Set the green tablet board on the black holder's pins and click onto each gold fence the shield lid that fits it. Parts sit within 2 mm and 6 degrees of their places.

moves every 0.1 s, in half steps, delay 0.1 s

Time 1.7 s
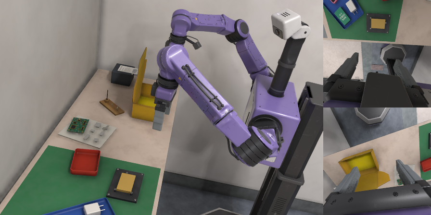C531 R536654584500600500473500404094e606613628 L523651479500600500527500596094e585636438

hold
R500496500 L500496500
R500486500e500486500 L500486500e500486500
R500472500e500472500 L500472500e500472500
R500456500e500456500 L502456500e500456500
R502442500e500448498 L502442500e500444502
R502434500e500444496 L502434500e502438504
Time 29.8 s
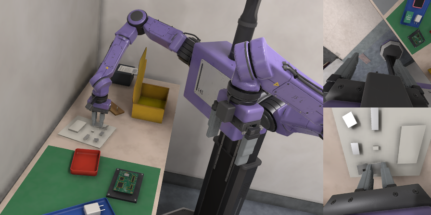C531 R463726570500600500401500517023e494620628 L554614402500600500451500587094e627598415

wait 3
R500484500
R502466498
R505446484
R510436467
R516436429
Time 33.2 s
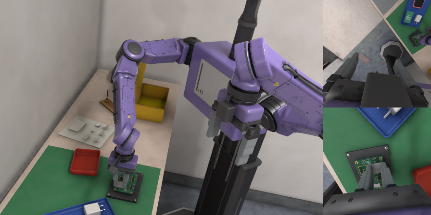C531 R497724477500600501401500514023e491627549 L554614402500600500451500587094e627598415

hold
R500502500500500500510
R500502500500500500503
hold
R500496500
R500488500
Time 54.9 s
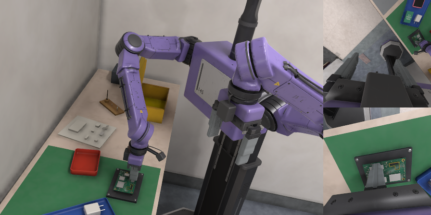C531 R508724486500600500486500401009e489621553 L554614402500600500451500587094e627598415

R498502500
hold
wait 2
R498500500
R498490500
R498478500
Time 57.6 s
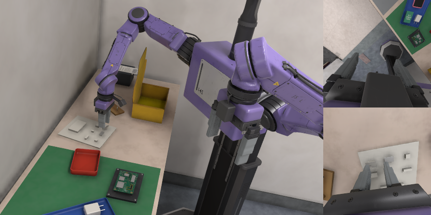C531 R470722566503600498469499405035e495618630 L554614402500600500451500587094e627598415

hold
R500508506
hold
hold
R500506500
R500510500
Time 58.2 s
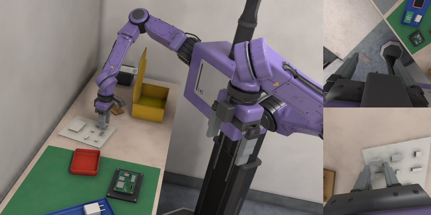C531 R470724568503600499468500405035e495619630 L554614402500600500451500587094e627598415

R500512500
R500510500
hold
hold
hold
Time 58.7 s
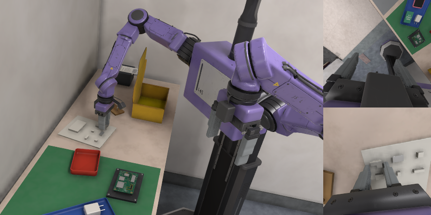C531 R470726568503600499468500405035e495619629 L554614402500600500451500587094e627598415

R500500500500500500465
hold
hold
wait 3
R500484500
R500466498
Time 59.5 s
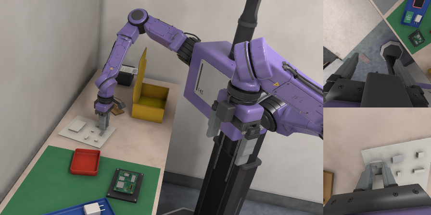C531 R470726568503600499468500405027e495619629 L554614402500600500451500587094e627598415

R501446484502498502500
R504438464
R506438426504496508500
R508446390505494512500
R514462355505492516500
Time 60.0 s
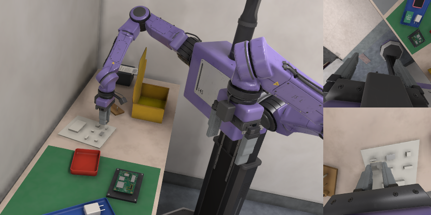C531 R471715561500600500470500405027e493613625 L554614402500600500451500587094e627598415

R522480333505492518500
R530494321505490520500
R540500320503490520500
R550500321503490520500
R560500325503490520500
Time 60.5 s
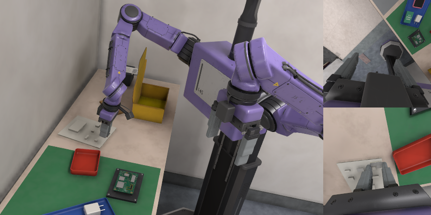C531 R476712527486599505476501403027e483608589 L554614401500600500451500587094e627598415

R572504330503490522500
R580512334503490522500
R587522339501490522500
R589530349501492520500
R582534371501492518500
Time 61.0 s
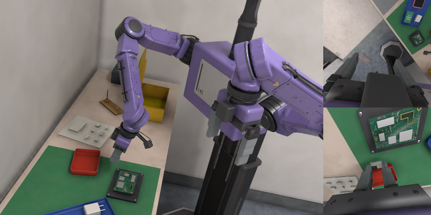C531 R492714493471596506482501402027e492612551 L554614401500600500451500587094e627598415

R566536398499494514500
R544530432499494510500
R522524463
hold
hold
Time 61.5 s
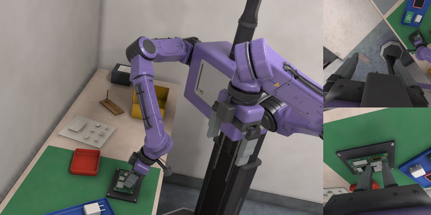C531 R504720476463593505486500401027e501619536 L554614401500600500451500587094e627598415

R498502500
hold
hold
hold
R500506500
R500510500
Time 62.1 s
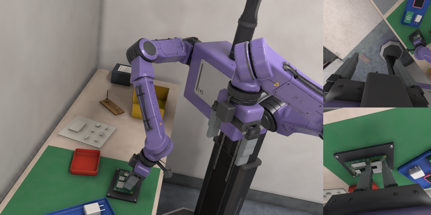C531 R504721475463593505486500401027e501619536 L554614402500600500451500587094e627598415

R500514500502498500500
R500510500
R500506500
hold
hold
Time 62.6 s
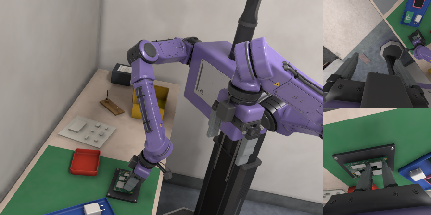C531 R504722475463593505487501401027e502621536 L554614402500600500451500587094e627598415

R500500500
hold
hold
hold
R500500500500500500510
R498500500500500500504
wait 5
R502496502
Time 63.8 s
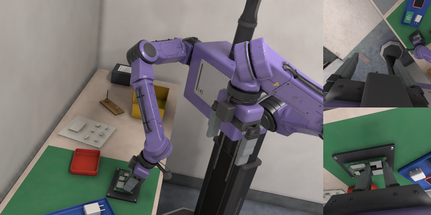C531 R504722475463593505487501401031e502621536 L554614402500600500451500587094e627598415

R502492502
R504490500497500490500
R504494498495500476469
R506500496494500464500
R506504496492500457500
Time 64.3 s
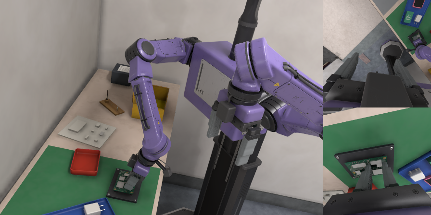C531 R505721475473596504487500401000e498621539 L554614401500600500451500587094e627598415

R506506496493500455500
R508504496493502455500
R506506498496500466500
R504510500
R502514500
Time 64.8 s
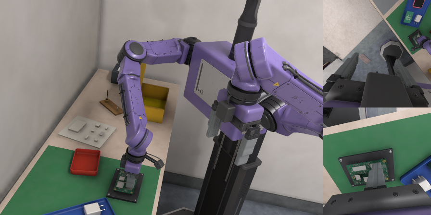C531 R506722475500600500487500401000e492627547 L554614402500600500451500587094e627598415

R502518500
R500518500
R500522500
R500526500
R500528500
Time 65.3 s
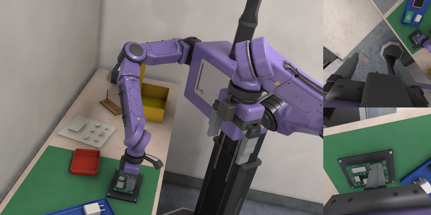C531 R506723475500600500487500401000e492628547 L554614402500600500451500587094e627598415

hold
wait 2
R500508500
R502486500
R506454502
R512418507500500500540
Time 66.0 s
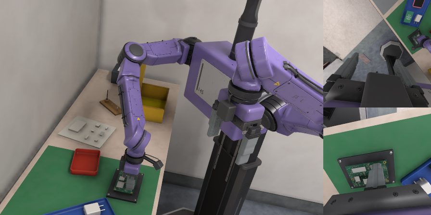C531 R506723475500600501487501401000e492627547 L554614402500600500451500587094e627598415

R519394515498500500540
R529390522500500500540
R529406522500500500540
R527428520502500500540
R517456513500500500515
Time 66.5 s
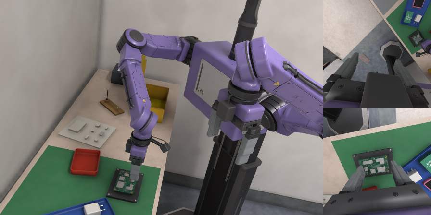C531 R510703478500600500487500401092e490614553 L554614402500600500451500587094e627598415

hold
hold
hold
hold
hold
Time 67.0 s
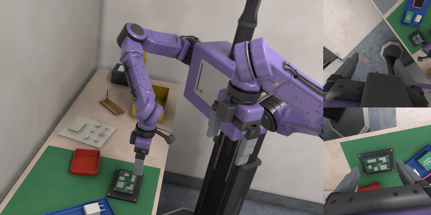C531 R512699479500600500487500401094e490612554 L554614402500600500451500587094e627598415

hold
hold
hold
hold
hold
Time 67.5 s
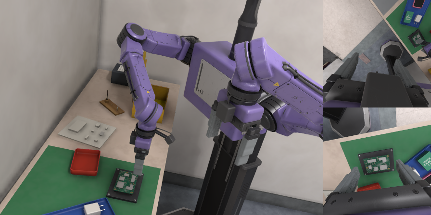C531 R512699479500600500487500401094e490612554 L554614402500600500451500587094e627598415

hold
hold
hold
hold
hold
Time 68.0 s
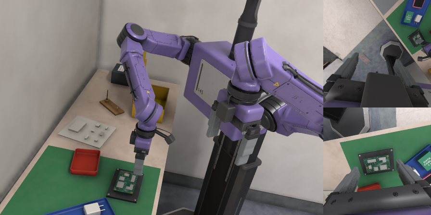C531 R512699479500600500487500401094e490612554 L554614402500600500451500587094e627598415

done
